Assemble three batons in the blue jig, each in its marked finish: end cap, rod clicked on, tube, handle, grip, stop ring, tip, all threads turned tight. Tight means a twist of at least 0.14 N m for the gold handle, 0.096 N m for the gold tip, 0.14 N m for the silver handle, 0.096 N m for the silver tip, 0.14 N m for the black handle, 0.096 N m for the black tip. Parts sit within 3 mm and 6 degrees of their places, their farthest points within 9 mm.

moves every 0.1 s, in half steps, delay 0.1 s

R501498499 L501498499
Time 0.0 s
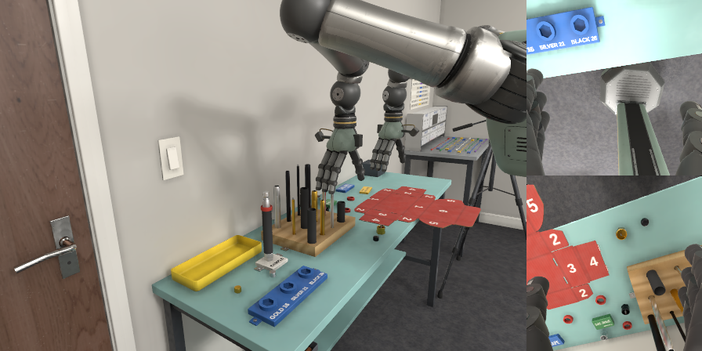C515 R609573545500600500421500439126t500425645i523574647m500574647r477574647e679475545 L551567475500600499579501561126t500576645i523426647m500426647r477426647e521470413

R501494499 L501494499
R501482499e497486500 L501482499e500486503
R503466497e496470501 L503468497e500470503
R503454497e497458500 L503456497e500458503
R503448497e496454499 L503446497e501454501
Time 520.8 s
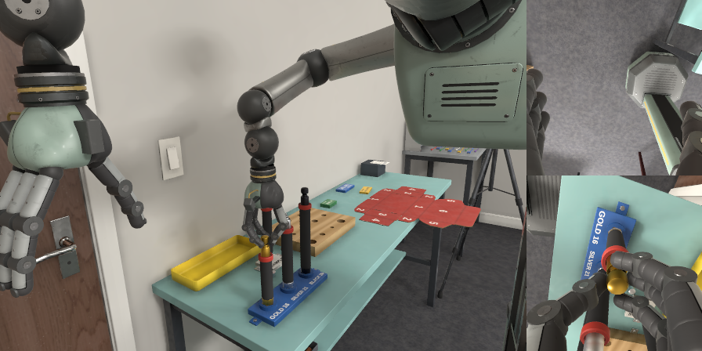C515 R496590438500600500405500530017t500485645i523506644m500520648r477505644e535491494 L447540335500600499548501587126t500576645i523426647m500426647r477426647e484456275

R503498503500454500500t500497499i500504500m500503499r500504500
R501498504500424500500t500493499i500509501m500505499r500510501
R500498503500400500500t500491500i500512502m500505499r500513502e489476492
R499498501500390500500t500493500i500511502m500502499r500512502
R497498500500388500500t500496501i500507502m500499500r500508502e487466490
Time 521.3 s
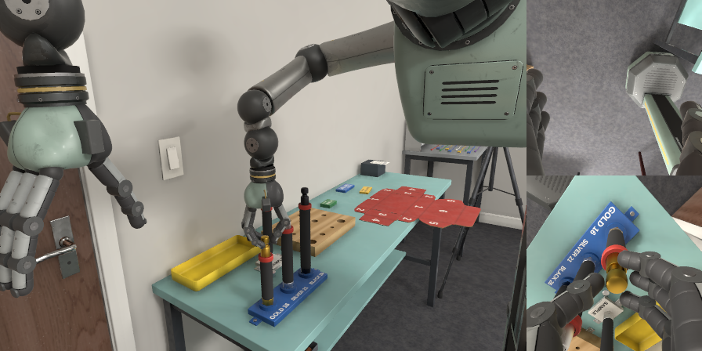C515 R496590438500600500406500466028t500478644i523516645m500524647r477516645e533485493 L447540336500600499548501587126t500576645i523426647m500426647r477426647e484455275

R499498499499388499500i500504501
R501496499499386499500
R503496500500386500500m500499500r500501500e489470486
R504500501500388500500r500501500
R503498500500388500500e489468486
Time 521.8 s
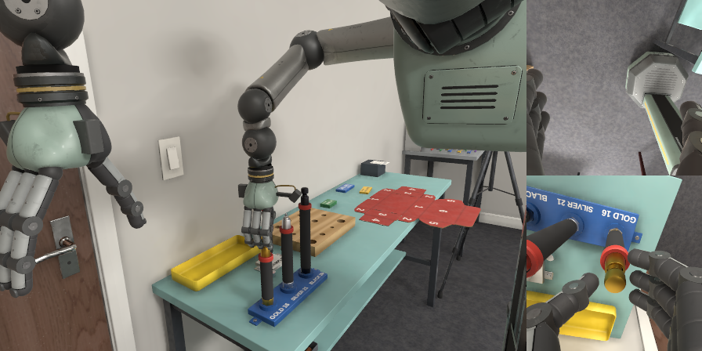C515 R495590438500600500484500401030t500476645i523522646m500523647r477522646e530477490 L447540336500600499548501587126t500576645i523426647m500426647r477426647e484456275

R504498501500388500500
R503498500500388500500e487468479
R503500500500388500500
R503498503500386500500e497492494
R504498501500386500500e500504500
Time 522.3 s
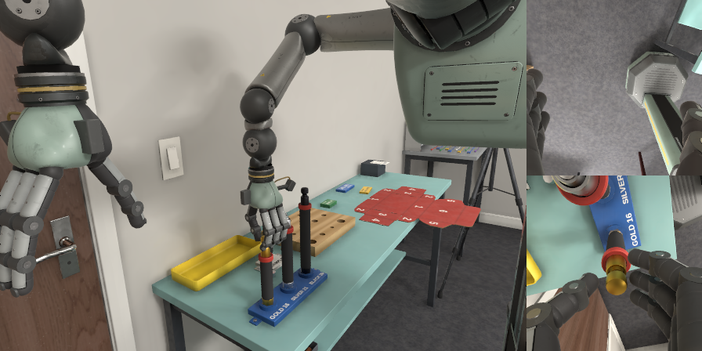C515 R495590438500600500585500447030t500476645i523522646m500523647r477522646e528470486 L447540335500600499548501587126t500576645i523426647m500426647r477426647e484456275

R504500501499386499500e499502499
R503500503500386500500e499502499
R501498501500386500500e499498499
R503498500500386500500
R503498500500388500500
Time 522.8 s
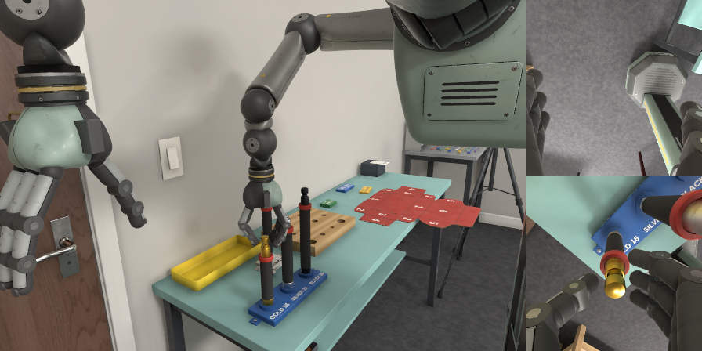C515 R495590438500600500592500539030t500476645i523522646m500523647r477522646e527469486 L447540336500600499549501587126t500576645i523426647m500426647r477426647e484455275

R503498500500388500500e496486490
R503498500500388500500e500500500
R503498503500388500500e500498500
R503498503500388500500e499502499
R503500500500390500500
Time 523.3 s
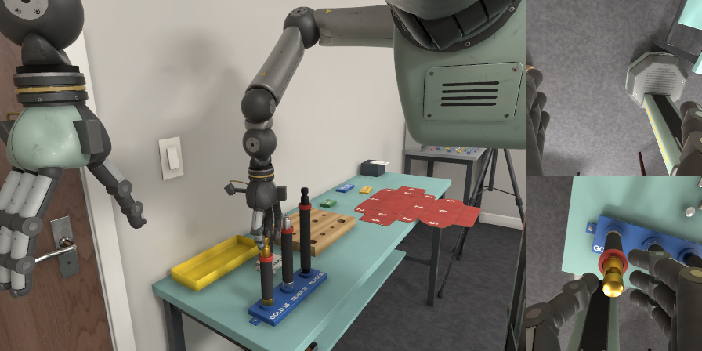C515 R495590438500600500511500599030t500476645i523522646m500523647r477522646e527467484 L447540336500600499548501587126t500576645i523426647m500426647r477426647e484455275

R503500500500414500500e494494489
R503498500500440500500
R503498500500468500500
hold
hold
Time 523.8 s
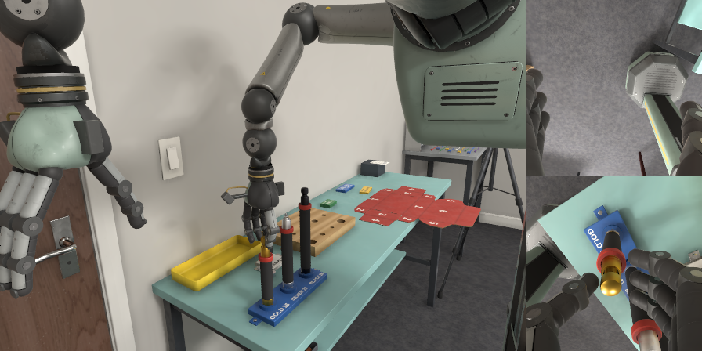C515 R495590438500600500453500588030t500476645i523522646m500523647r477522646e526465483 L447540335500600499548501587126t500576645i523426647m500426647r477426647e484456275

R506498500t500502499i500499500m500497499r500499500
R508498497t500506499i500496500m500494499r500495500
R508500497t500509500i500492500m500491500r500492500
Rt500510500i500491500m500496500
Rt500504500i500496500m500496500r500495500
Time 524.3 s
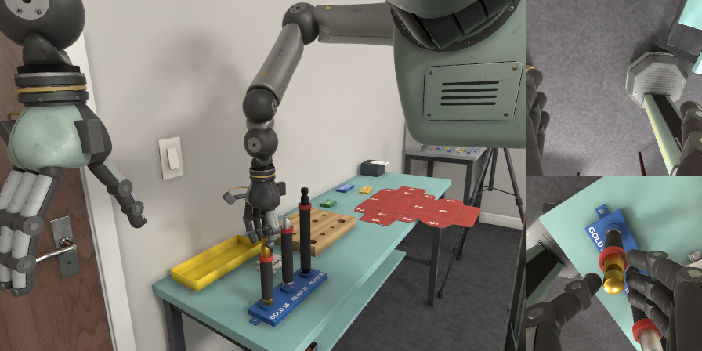C515 R496590438500600500454500589018t500481645i523517646m500517647r477517647e526465483 L447540336500600499549501587126t500576645i523426647m500426647r477426647e484455275

R503498500500502500500t500501500m500499500r500498500
R503498500500520500500t500505497i500499499m500495498r500498499
R501498501500544500500t500512495i500496498m500492497r500495498
R501500501499576501500t500516493i500493497m500489496r500493497e511540525
R501498501499600501500e516552532
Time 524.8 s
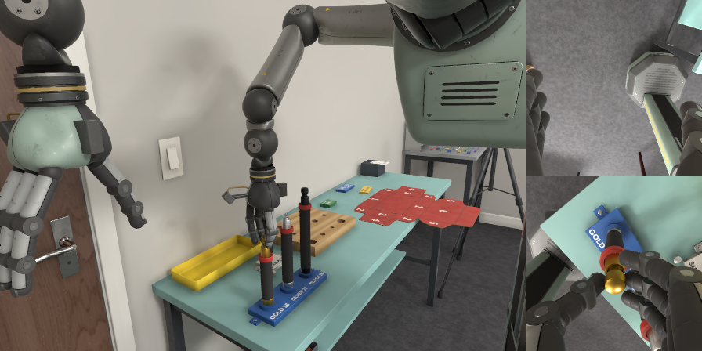C515 R496590438500600500485500599014t500486644i523511645m500518647r477510645e527469486 L447540335500600499548501587126t500576645i523426647m500426647r477426647e484455275

R503498503500610500500m500487496r500496499
R501498501500614500500t500512495i500498500m500485495
R500498500500614500500m500484495
R501498501500612500500i500499500r500499500
R503498503501614501500
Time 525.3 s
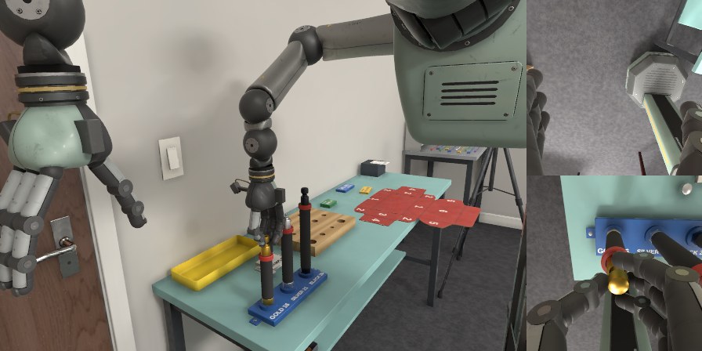C515 R496590438500600500579500562014t500488644i523507644m500519647r477506644e531480491 L447540335500600499549501587126t500576645i523426647m500426647r477426647e484456275

R503498503501612501500
R503498503499610501500e506516506
R503500503500612503500
R503498503501614501500i500499500m500483494r500499500
R504498501500612500500
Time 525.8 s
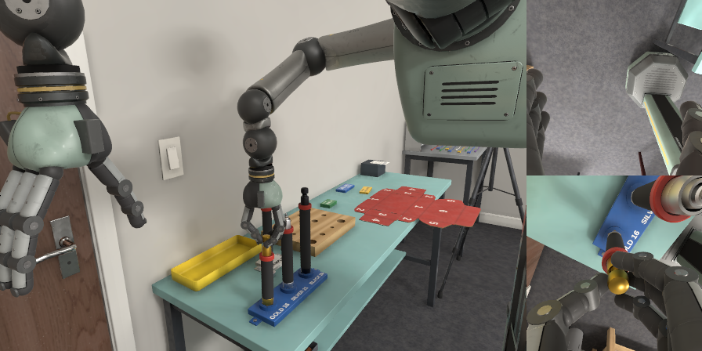C515 R496590438500600500596500472014t500488644i523507644m500519647r477506644e533486493 L447540336500600499548501587126t500576645i523426647m500426647r477426647e484455275

R503500503500612500500e506522503
R504500501501614501500e503506503
R504498501501614501500e496494496
R504498501501612501500e500498500
R504500501501612501500e497498497
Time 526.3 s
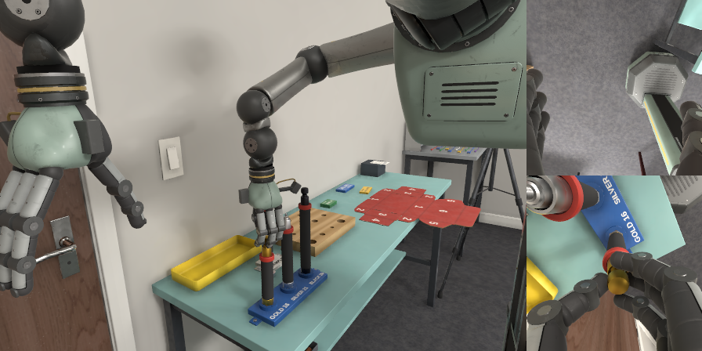C515 R496590439500600500523500403014t500487644i523506643m500519647r477505644e534488494 L447540336500600499549501587126t500576645i523426647m500426647r477426647e484455275

R506498500500614500500e500502500
R506498500500612500500e500500500
R506500500501614501500e499498499
R506498500501612501500e499502499
R504498499500612500500e497498497
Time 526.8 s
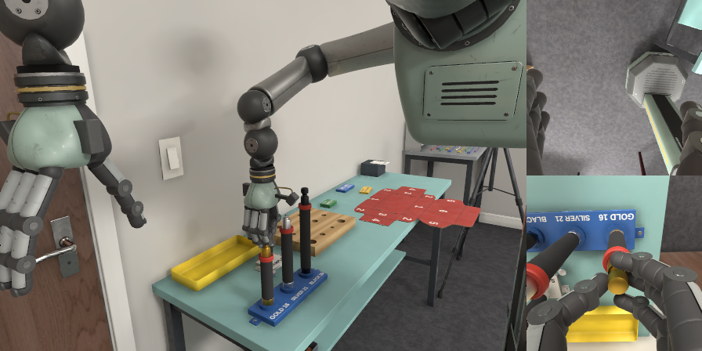C515 R496590438500600500426500433014t500487644i523506643m500519647r477505644e534488494 L447540336500600499548501587126t500576645i523426647m500426647r477426647e484456275

R503500500500612500500
R503498500501610501500m500482494e503516500
R504498499500586500500
R504500499500560500500
R503500500500532500500
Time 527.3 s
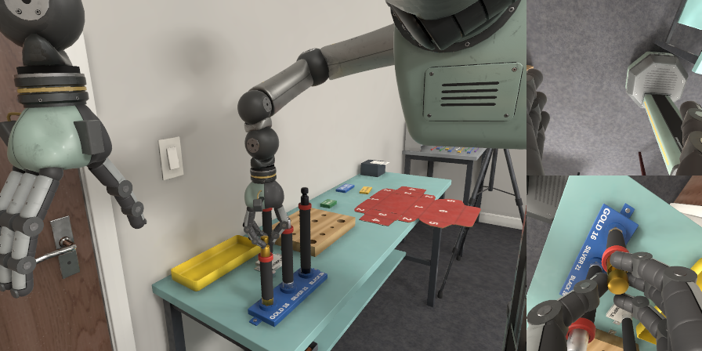C515 R496590438500600500402500519013t500487644i523506643m500518647r477505644e535492495 L447540335500600499548501587126t500576645i523426647m500426647r477426647e484456275

hold
hold
Rt500509497m500486496
R503498503500500500500t500503499m500495499
Rt500499500m500501500
R504500501500496500500i500501500r500501500
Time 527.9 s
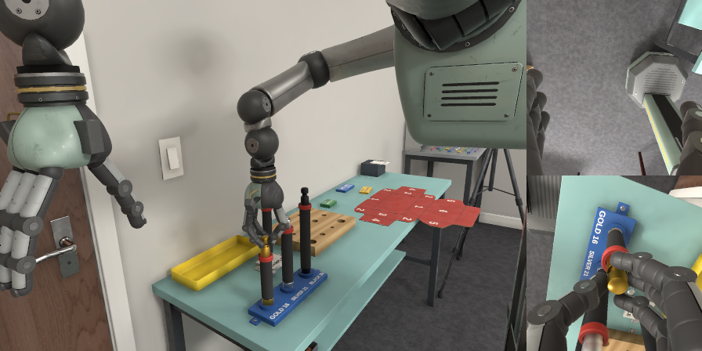C515 R496590438500600500404500528016t500486644i523506643m500519647r477505644e535492495 L447540335500600499548501587126t500576645i523426647m500426647r477426647e484456275

R504500501500478500500t500499499i500502500r500502500
R503498503500454500500m500501500
R500498503500422500500t500497499i500504500m500503499r500504500e490478493
R497498503500398500500t500492500i500510501m500506499r500511501
R496498501500386500500t500490501i500512502r500513502e486470489
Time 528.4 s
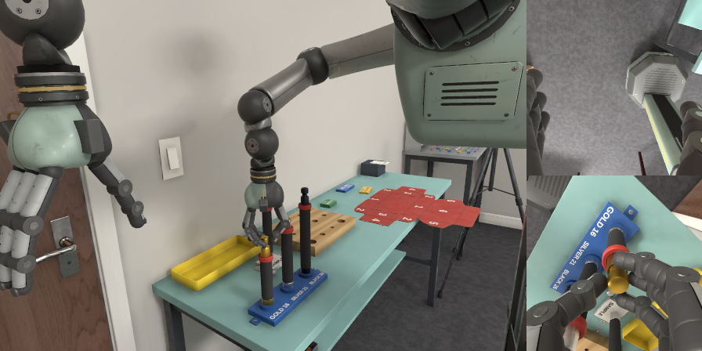C515 R496591439500600500407500463025t500481644i523513644m500524647r477512644e534488494 L447540336500600499549501587126t500576645i523426647m500426647r477426647e484455275

R499498499499384499500t500493501i500511502m500502500r500511502
R500496497499384499500i500507502m500499500r500507502
R501498499500384500500m500497500e487468487
R503498500500382500500i500502501r500502501
R504498501500384500500e486468486
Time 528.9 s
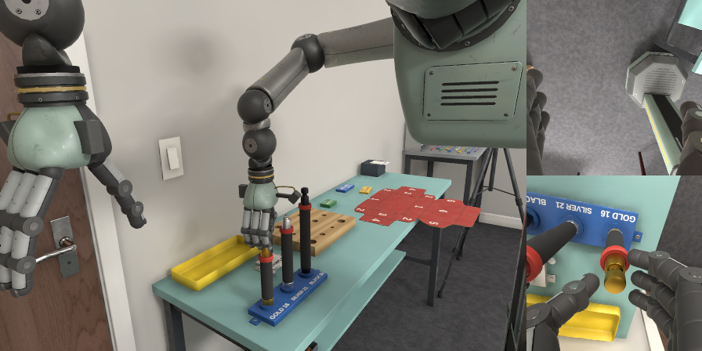C515 R495590438500600500480500402029t500476644i523521646m500523646r477521647e531480491 L447540335500600499548501587126t500576645i523426647m500426647r477426647e484456275

R503498500500384500500r500501500
R503498500500384500500i500501500e487466482
R503498500500384500500
R503498500500384500500
R504498501499384499500e490468482
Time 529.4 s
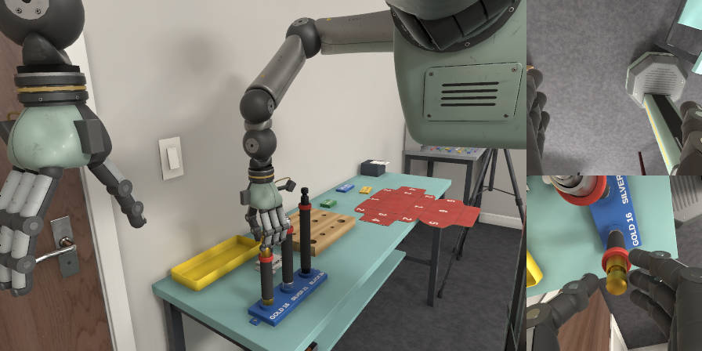C515 R495590438500600500578500437029t500476644i523522646m500523646r477522647e528471487 L447540335500600499548501587126t500576645i523426647m500426647r477426647e484456275

R504498501499384499500
R501498501500384500500e489464475
R503498500500384500500
R501498501500384500500e493480482
R503498500500382500500e496490490
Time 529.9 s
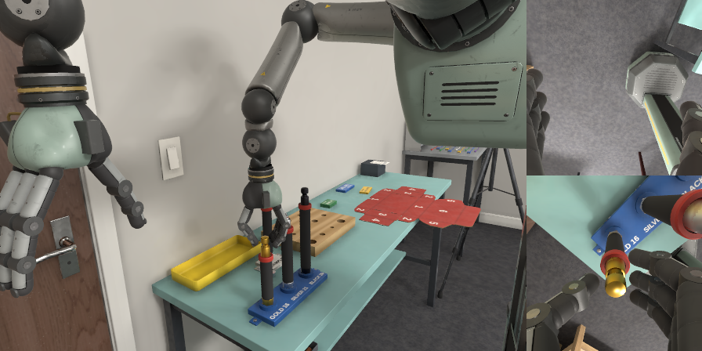C515 R495590438500600500587500550029t500476644i523522646m500523646r477522647e525463481 L447540335500600499548501587126t500576645i523426647m500426647r477426647e484456275

R504500501500384500500e499500499
R504500501500384500500e501504504
R503500503500384500500e500502500
R501498501499384499500e500500500
R501498499499384499500e499500499
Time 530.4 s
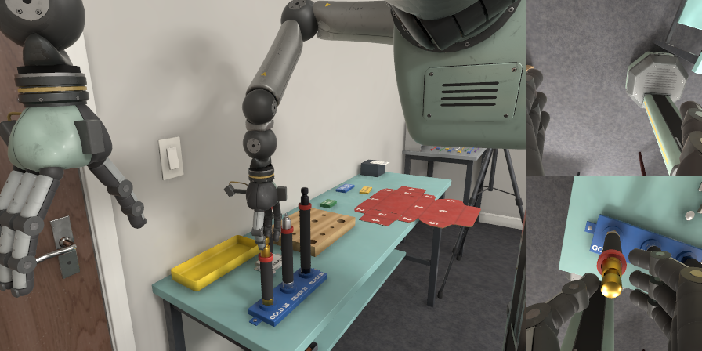C515 R495590438500600500505500600029t500476644i523522646m500523646r477522647e525462481 L447540336500600499549501587126t500576645i523426647m500426647r477426647e484456275

R503498500500390500500e500506503
R503498500500408500500e501512507
R504498501500438500500
R503500503500468500500e501504504
hold
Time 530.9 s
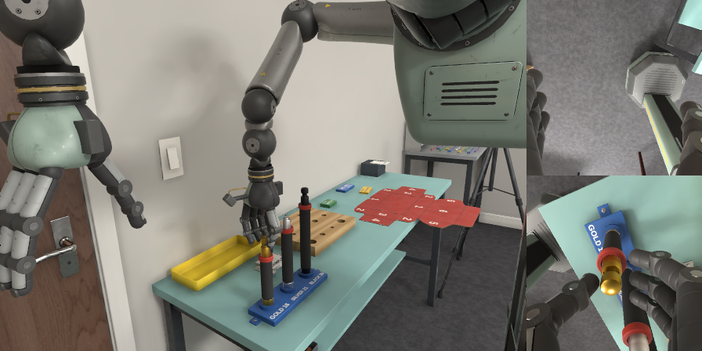C515 R495590438500600500439500579029t500476644i523522646m500523646r477522647e526464482 L447540336500600499548501587126t500576645i523426647m500426647r477426647e484455275

hold
hold
Rt500509501i500486498m500486498r500486498
Ri500482495m500480493r500482495
Rt500508500i500482494m500481492r500482494
Rt500509499i500485494m500481491r500485494
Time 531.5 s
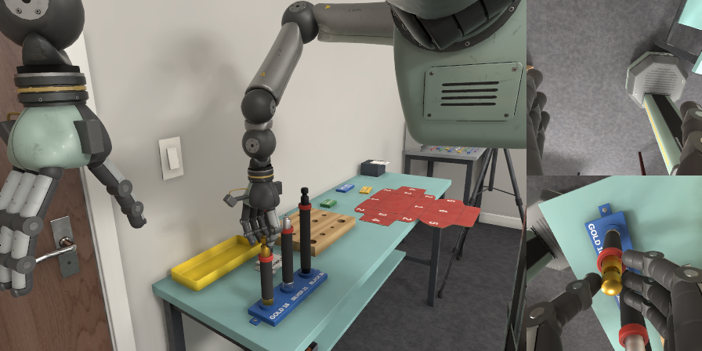C515 R495590438500600500439500579015t500480646i523509644m500513644r477509644e526464482 L447540335500600499548501587126t500576645i523426647m500426647r477426647e484456275

Rt500514497m500482490
Rt500519495m500482490
Rt500523493
Rt500526490
Rt500526488
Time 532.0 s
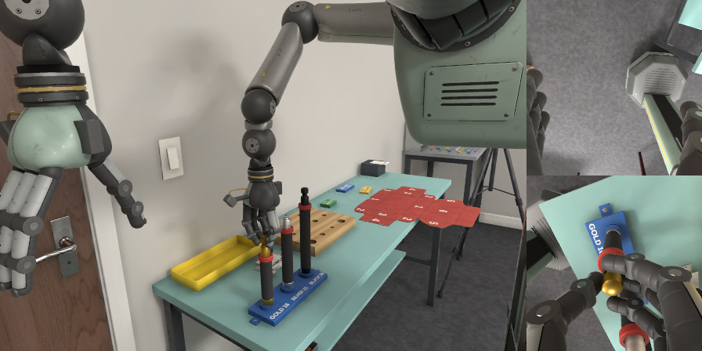C515 R495590438500600500439500579013t500484647i523498639m500514644r477498639e526464482 L447540335500600499548501587126t500576645i523426647m500426647r477426647e484456275

hold
hold
hold
hold
R503498500500516500500
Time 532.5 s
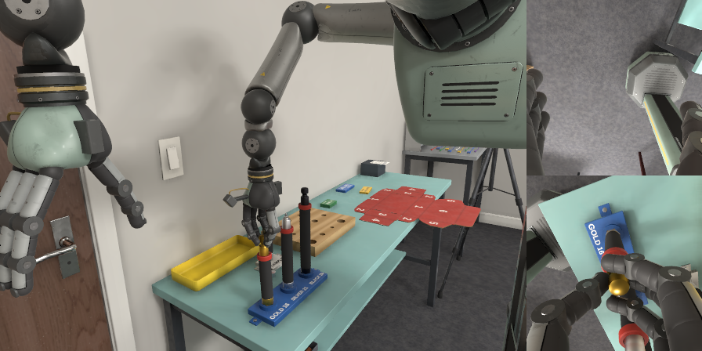C515 R495590438500600500439500579013t500488645i523498639m500518645r477498639e526464482 L447540336500600499548501587126t500576645i523426647m500426647r477426647e484456275

R503498500500536500500
R501498501501562501500
R501498501501586501500
R500498500499596501500
R499498501499598501500
